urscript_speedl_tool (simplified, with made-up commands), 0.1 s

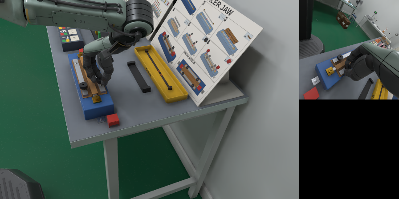R -118 477 599, 0 100 0, -78 0 62, 13, tips 20 41 148, 31 73 149, 7 73 149, -13 52 67. Base. Camera 1361, 5 68 73, 100 -7 0

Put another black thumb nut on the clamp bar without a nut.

speedl(in_tool([0.000, 0.000, 0.000, 0.00, 0.00, 0.00]), a=5)
rq_move(255)
set_thumb([0.000, 0.000, 0.000])
set_index([0.000, 0.000, 0.000])
set_middle([0.000, 0.000, 0.000])
set_ring([0.000, 0.000, 0.000])
set_base([0.000, 0.000, 0.00])
